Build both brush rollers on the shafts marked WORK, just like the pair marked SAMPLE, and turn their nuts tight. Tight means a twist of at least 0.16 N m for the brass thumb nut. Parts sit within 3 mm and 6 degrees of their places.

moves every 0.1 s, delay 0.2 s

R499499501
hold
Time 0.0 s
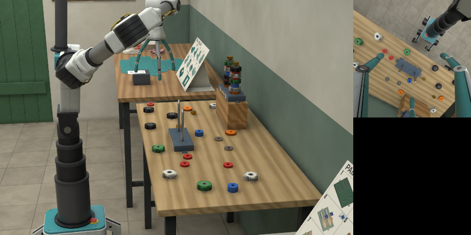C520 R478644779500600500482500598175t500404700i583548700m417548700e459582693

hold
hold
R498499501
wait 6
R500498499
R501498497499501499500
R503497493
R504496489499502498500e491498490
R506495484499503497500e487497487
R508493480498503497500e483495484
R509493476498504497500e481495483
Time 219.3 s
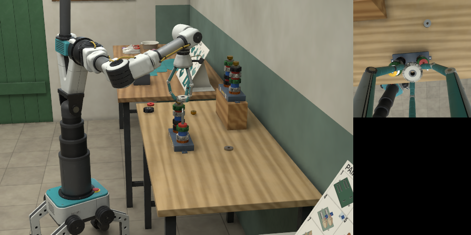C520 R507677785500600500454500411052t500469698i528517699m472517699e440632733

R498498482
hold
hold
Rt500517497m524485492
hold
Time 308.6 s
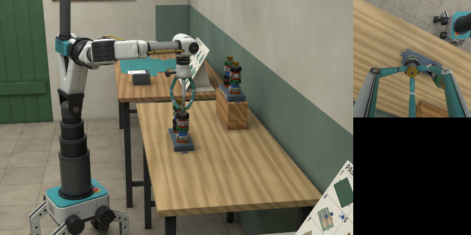C520 R507684777500600500475500597034t500477699i520512699m480512699e429610732

R499499501499423500500e502510498
R498499500499423500500
R498499500500424500500
R499498500500424500500e501509498
R499498501500424500500
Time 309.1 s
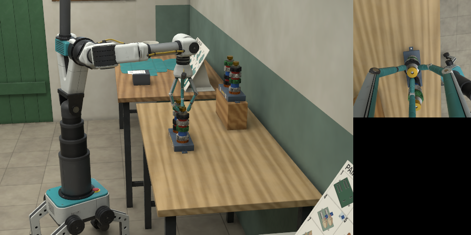C520 R507684777500600500404500528038t500475700i522512700m479513699e430613731

R499498501500423500500
R498499501500423500500e502508499
R498499500500423500500
R498499501500423500500
R499498500500424500500
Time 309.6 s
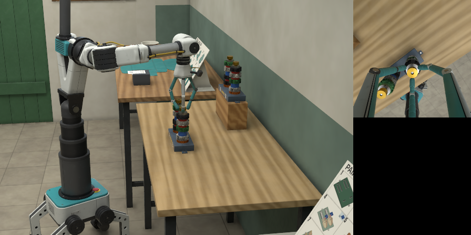C520 R507684777500600500426500432038t500475700i522512700m479513699e430616731

R499498501500424500500e501507499
R499498500500424500500
R498499500500423500500
R498499500500423500500e501507499
R499498501500423500500
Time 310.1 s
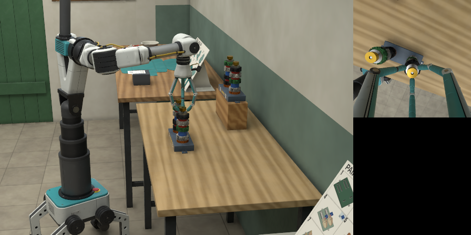C520 R507684777500600500520500402038t500475700i522512700m479513699e431618731

R499498501500423500500
R499499501500423500500
R498499501500424500500e500506499
R498499501500427500500
R498498500500446500500
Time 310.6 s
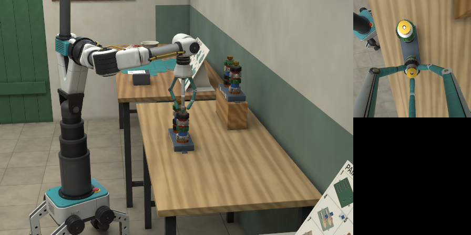C520 R507684777500600500595500467038t500475700i522512700m479513699e431620730

hold
hold
hold
R499499501
hold
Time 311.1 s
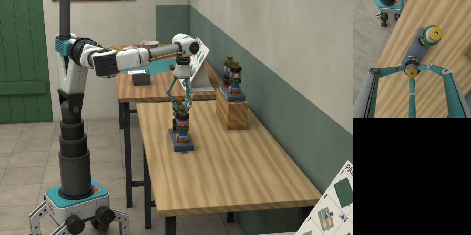C520 R507684777500600500599500514038t500475700i522512700m479513699e431621730

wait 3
R498499501
hold
hold
Rt500505500i495498500m504497500
Rm508495500
Rt500505500i495498500m503498501
Rt500505500i496497500
Rt500503499i497498499m504498499
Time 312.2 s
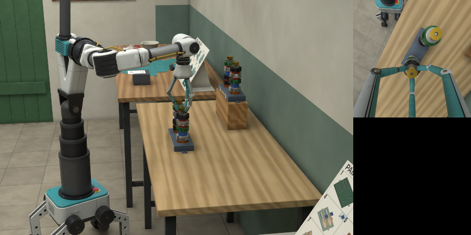C520 R507684777500600500599500514028t500479700i518510700m483510700e431621730

Rt500506498i492495497m510494497
Rt500510496i487493495m515491494
Rt500511496i486492495m515491494
R499498501500513500500i486493495
R499498501500536500500
R499498501500558500500e500498500
R498498501500572500500t500510497i486494495
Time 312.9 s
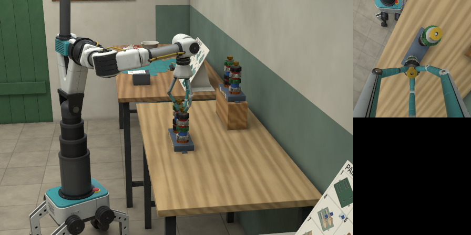C520 R507685777500600500600500508023t500482699i516508699m484510699e431621730

R498498501500578500500
R498498501500580500500e499498500
R498498501500581499500t500511496i484493494m516489493
R498498501500581499500t500510497m515489494
R498498501500581500500t500511497i482492494m517487493
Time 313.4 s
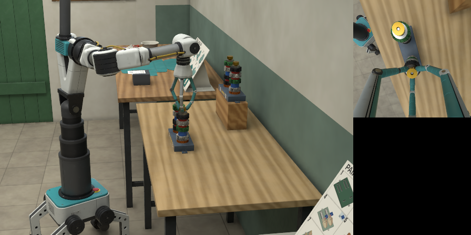C520 R507685777500600500564500423023t500482698i516509699m484510699e431619731

R498498501500581500500t500513496i480491493m519486492e499497500
R498498501500581500500t500514496i479491492m520485492
R498498502500581500500
R497498502500581500500t500513496m520485491
R497498502500581500500e499494501
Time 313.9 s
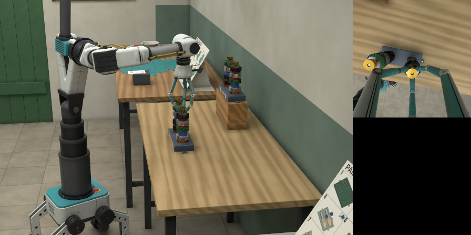C520 R507685777500600500461500408023t500483698i515509699m484510699e431617731

R498498502500581499500
R498498502500581499500
R498498502500581499500e500495501
R498498503501581500500i478492492
R499498503501581500500
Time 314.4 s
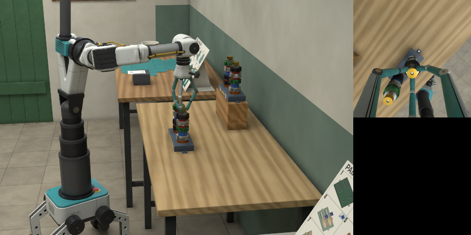C520 R507685776500600500400500492023t500483699i516509699m485510699e430614731

R499498503501581500500e501494502
R499498503500581500500
R499498502500581500500
R500498502500581500500e501493502
R500498502500581499500
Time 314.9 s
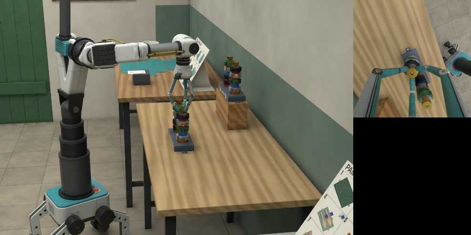C520 R507685776500600500447500585023t500482699i516508699m485509699e429611732

R500498502500581499500i478494492m519487492
R500498501500581499500e499491502
R500498501500568500500
R500498501500545500500
hold
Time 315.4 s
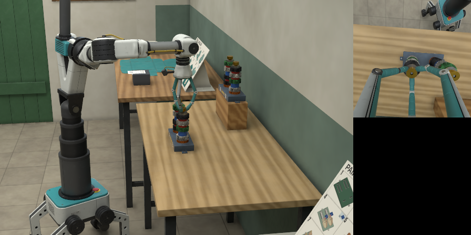C520 R507685777500600500550500586023t500482699i515509699m484508699e429607733

hold
hold
hold
hold
R500498500500496499500t500507498i490496497m511494497
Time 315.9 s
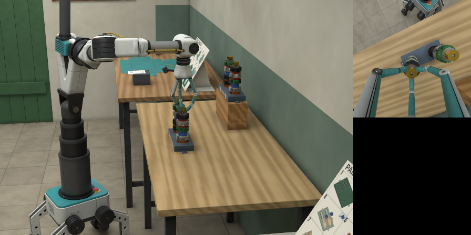C520 R507685777499600500573501568023t500482699i514509699m483508699e429606733

R500498500500491499500t500499500i500500501m500500501
R499498500500480499500i501501500m499500500
R499498500500467500500t500499500i501501500m499501500
R499498500500450500500t500499500i501501499m499502499e502510498
R499499501500435500500t500498500i502501500m498502500
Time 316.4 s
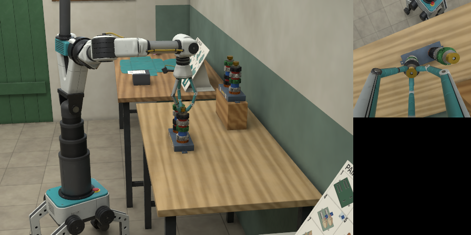C520 R507685777500600500561500579027t500479699i516510699m481509700e429607733

R499499501500425500500t500497500i503501500m497502500
R498499501500420500500i504502500e502513497
R498498501500419500500m498502500
R498498501500418500500t500499500i502501500
R499499500500418500500i502500500
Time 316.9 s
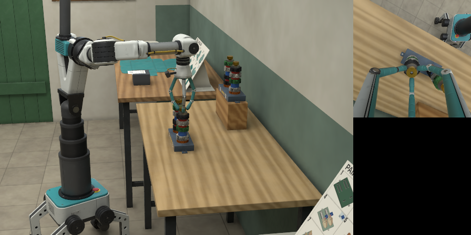C520 R507685777500600500470500595035t500476699i520512699m478511700e429611732

R499499500500418500500e502510498
R499499500500418500500
R498498500500418499500
R498498501500418499500e501509499
R498498501500417499500
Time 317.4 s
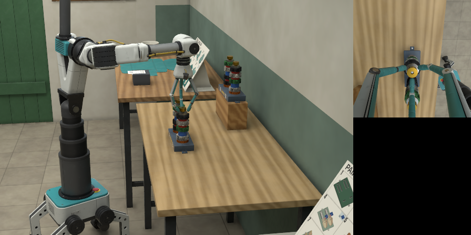C520 R507685777500600500400500505038t500475699i522512699m478512700e430614731

R499499501500417500500
R499499500499417500500e502508499
R499498501499418500500
R499498501500422500500
R498498501500443500500
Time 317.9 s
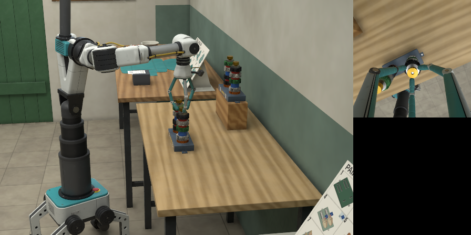C520 R507685777500600500442500419038t500475699i522512699m478512700e430617731

R498499500500466500500
hold
hold
hold
hold
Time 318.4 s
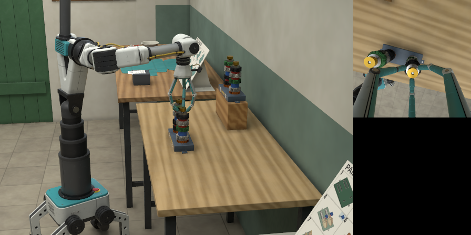C520 R507685777500600500489500401038t500475699i522512699m478512700e430617731

Rt500502500i498499500m503499500
Rt500508500i494497500m505498500
Rt500505500i492495500
Rt500504500i497498500m504497500
Rt500503500i501501500m504497500
Rt500503499i495497498m505497498
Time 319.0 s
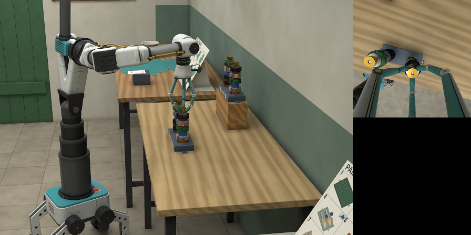C520 R507685777500600500489500401026t500482699i519510699m483510700e430617731

Rt500509497i485492495m513493495
Rt500512495i481489493m516490493
R499498501500503500500t500514495i479489492m519489492
R498498501500520500500i480490493e501501500
R498498501500539500500
R498498501500554499500
R498498501500561499500m518488493e499498500
R498498501500563500500
